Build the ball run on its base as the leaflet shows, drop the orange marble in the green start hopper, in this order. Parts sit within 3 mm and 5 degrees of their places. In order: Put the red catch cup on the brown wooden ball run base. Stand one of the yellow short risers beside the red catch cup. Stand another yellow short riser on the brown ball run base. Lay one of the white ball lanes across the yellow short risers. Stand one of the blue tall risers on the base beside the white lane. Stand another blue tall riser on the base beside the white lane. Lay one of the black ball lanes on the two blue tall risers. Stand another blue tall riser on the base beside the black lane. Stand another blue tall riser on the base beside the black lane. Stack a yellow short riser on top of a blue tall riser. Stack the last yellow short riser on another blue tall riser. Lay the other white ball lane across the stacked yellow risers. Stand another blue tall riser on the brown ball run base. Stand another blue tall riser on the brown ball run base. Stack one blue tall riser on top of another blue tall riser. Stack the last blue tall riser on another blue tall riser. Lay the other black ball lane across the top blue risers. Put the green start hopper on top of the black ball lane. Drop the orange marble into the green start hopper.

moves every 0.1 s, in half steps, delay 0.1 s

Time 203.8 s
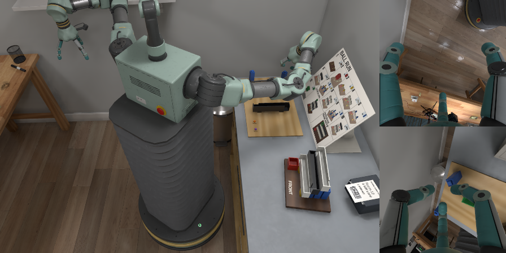C550 R612760564485587546467540414035t500474646i522512646m478513646e587717474 L340724566500600500581500442142t500582647i571459647m429459647e401674596

hold
R499502496
R498498497
hold
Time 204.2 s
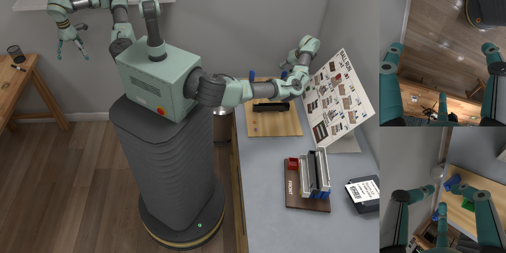C550 R612764564486587547467540415035t500474646i522512646m478513646e586720475 L340724566500600500581500442142t500582647i571459647m429459647e401674596

hold
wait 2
R501496494
hold
hold
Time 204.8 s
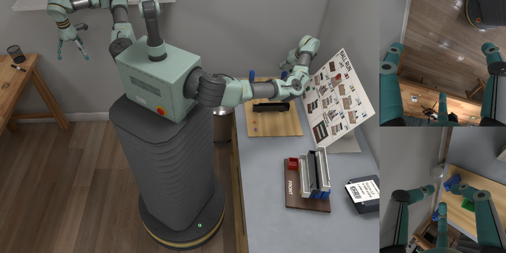C550 R612764564486587547467540415035t500474646i522512646m478513646e586720475 L340724566500600500581500442142t500582647i571459647m429459647e401674596

hold
R502514496t500499500i501501500
R502530496
R501550494e483526515
R499558496
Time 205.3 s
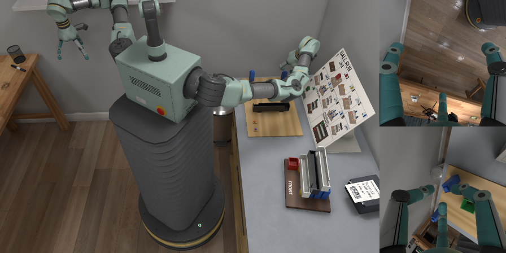C550 R612767564486587547467540415036t500474646i523513646m478513646e585722475 L340724566500600500581500442142t500582647i571459647m429459647e401674596

R499554496
R499542496
R500522497
hold
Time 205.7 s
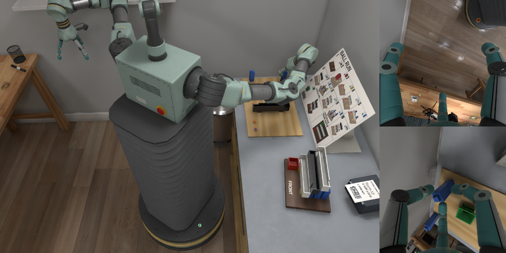C550 R612776564485587547467540415036t500473646i523513646m478513646e583725476 L340724566500600500581500442142t500582647i571459647m429459647e401674596

hold
hold
Rt500503500i497498500m503498500
Rt500504500i496498500m504498500
hold
